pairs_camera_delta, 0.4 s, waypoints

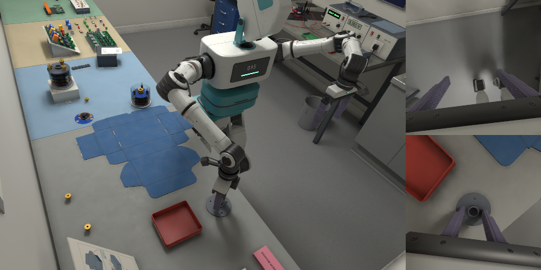R 63 251 1099, -12 72 68, 43 -58 69, 46. L 510 -64 1207, -12 73 68, -85 28 -44, 128. Base. Camera 948, 11 -73 -68

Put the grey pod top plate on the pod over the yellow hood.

R: position x=-1 y=+5 z=+6 rotation rx=-0.2 ry=-0.2 rz=-0.3 | L: position x=+1 y=+0 z=+1
